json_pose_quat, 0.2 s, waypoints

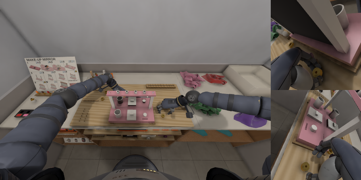R 438 -204 876, 1 0 -100, 26 97 0, 46, tips 15 16 124, 24 77 125, 7 77 125, -10 40 66, -21 39 60. L 573 120 830, 0 0 -100, 50 87 0, 16, tips 16 -33 123, 24 -63 125, 6 -65 124, -10 -40 63, -21 -39 57. Base. Head 0 48. Camera 129 0 1455, 67 0 -74, 0 -100 0
{"right": {"position": [0.438, -0.204, 0.876], "rotation": [0.003, 0.131, 0.991, -0.001], "gripper": 0.046, "thumb": [0.015, 0.016, 0.124], "index": [0.024, 0.077, 0.125], "middle": [0.007, 0.077, 0.125], "ring": [-0.010, 0.040, 0.066], "little": [-0.021, 0.039, 0.060]}, "left": {"position": [0.573, 0.120, 0.830], "rotation": [0.002, 0.260, 0.966, 0.000], "gripper": 0.016, "thumb": [0.016, -0.033, 0.123], "index": [0.024, -0.063, 0.125], "middle": [0.006, -0.065, 0.124], "ring": [-0.010, -0.040, 0.063], "little": [-0.021, -0.039, 0.057]}, "base": [0.000, 0.000, 0.000], "head": [0.001, 0.837]}

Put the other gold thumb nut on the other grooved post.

{"right": {"gripper": 0.045, "index": [0.024, 0.076, 0.125], "little": [-0.022, 0.039, 0.059]}, "left": {"position": [0.573, 0.120, 0.832], "rotation": [0.002, 0.258, 0.966, 0.000], "gripper": 0.001, "thumb": [0.017, -0.049, 0.117], "index": [0.022, -0.054, 0.122], "middle": [0.005, -0.057, 0.121], "ring": [-0.010, -0.040, 0.060], "little": [-0.020, -0.039, 0.055]}}
